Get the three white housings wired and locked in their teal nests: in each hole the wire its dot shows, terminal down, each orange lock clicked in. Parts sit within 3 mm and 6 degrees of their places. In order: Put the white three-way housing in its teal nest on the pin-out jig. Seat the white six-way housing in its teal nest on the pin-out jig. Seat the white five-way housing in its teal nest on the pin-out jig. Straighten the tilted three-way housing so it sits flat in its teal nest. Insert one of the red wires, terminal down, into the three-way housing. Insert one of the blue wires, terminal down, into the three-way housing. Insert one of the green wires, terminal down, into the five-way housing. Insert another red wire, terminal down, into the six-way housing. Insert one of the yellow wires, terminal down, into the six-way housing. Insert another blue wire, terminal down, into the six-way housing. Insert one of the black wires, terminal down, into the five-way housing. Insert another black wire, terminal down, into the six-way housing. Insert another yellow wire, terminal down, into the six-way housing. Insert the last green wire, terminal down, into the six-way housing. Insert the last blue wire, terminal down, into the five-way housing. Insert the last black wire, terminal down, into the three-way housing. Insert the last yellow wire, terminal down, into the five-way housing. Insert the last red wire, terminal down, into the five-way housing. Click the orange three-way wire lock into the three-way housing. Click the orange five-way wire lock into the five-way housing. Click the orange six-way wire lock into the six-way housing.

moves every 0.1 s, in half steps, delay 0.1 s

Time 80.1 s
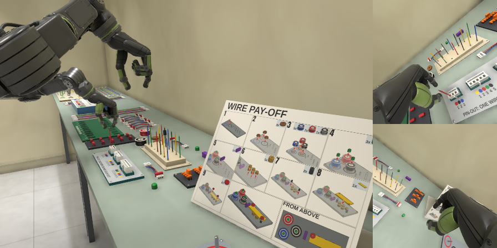C515 R469529460500600500590500543020t515522624i515571625m507544574r490540566l479540559e438507378 L422576553503600499409502458009t515470624i515437626m506456574r490460565l478461559e332542582

L549482515e542492492
L570490523e554494489
L587496529
L598494534501498497500l501500500
L587500529
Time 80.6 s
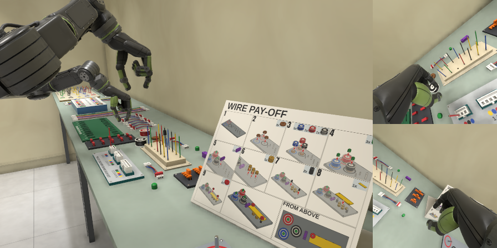C515 R469529460500600500590500543020t515522624i515571625m507544574r490540566l479540559e438507378 L441572559502600499409502458007t515469624i515438626m506456574r490460566l478461560e349541578

L570506523503500497500
L551512518
L536520514501500497500
L520532507
L510542503
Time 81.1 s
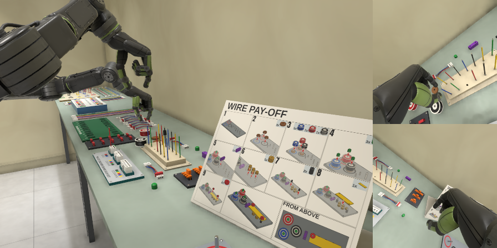C515 R469529460500600500590500543020t515522624i515571625m507544574r490540566l479540559e438507378 L457576565504600500410503458007t515469625i515438626m506456574r490460566l479461560e359543572

L503540501
L498532501
L498516501
hold
L497498499
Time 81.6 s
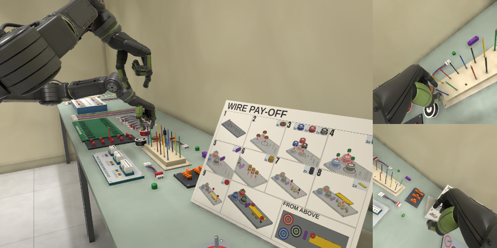C515 R469529460500600500590500543020t515522624i515571625m507544574r490540566l479540559e438507378 L458585565504600500410504457007t515469625i515438626m506456574r490460566l479461560e359546572

hold
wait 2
Lt500494500i501506500
hold
Lt500494500i501507500
Lt500495500i500507500
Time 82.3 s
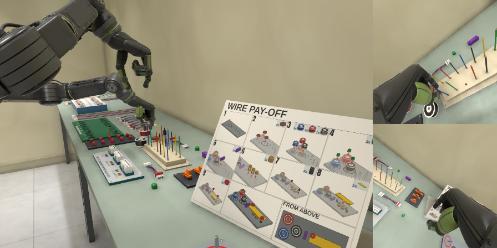C515 R469529460500600500590500543020t515522624i515571625m507544574r490540566l479540559e438507378 L458585565504600500410504457000t515463625i516444626m506456574r490460566l479461560e359546572

Lt500495500
hold
Lt501496498i501504498m500500499r500500499l500500499
Lm500500498r500499498l500500498
Lm500500497
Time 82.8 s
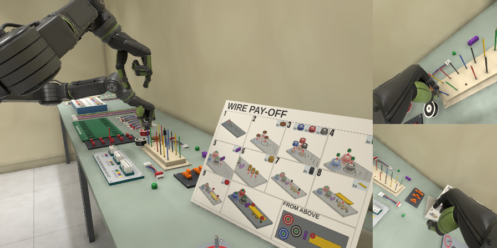C515 R469529460500600500590500543020t515522624i515571625m507544574r490540566l479540559e438507378 L458585565504600500410504457000t515463625i517448626m506456573r490460565l479461559e359546572

Lr500500498l500500498
hold
hold
L497474499e503482501
L497452499
R497498499 L494448496
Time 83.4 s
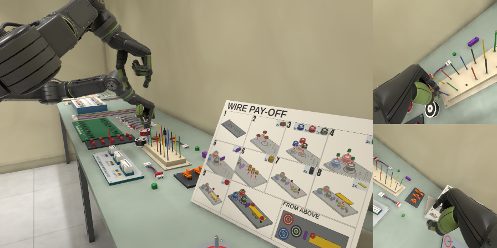C515 R469528460500600500590500543020t515522624i515571625m507544574r490540566l479540559e438506378 L458581565504600500410504457000t515464625i517450625m506456571r490460563l479461557e359545572

L488456492
L475462486
L461472479
L444484469
L428492460
